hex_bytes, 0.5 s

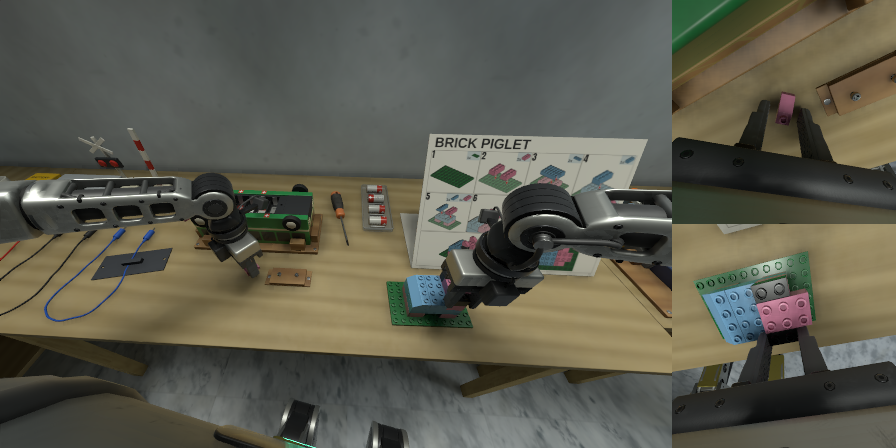R 225 385 178, 0 100 0, 100 0 -3, 31. L -203 446 288, 0 100 0, 72 0 -69, 34. Base. Head 12 46. Camera 467, 0 72 69, 100 0 0

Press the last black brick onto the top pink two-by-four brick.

7F87FE81C7F980F800D007FE7FA814800800800B1E800800800800800
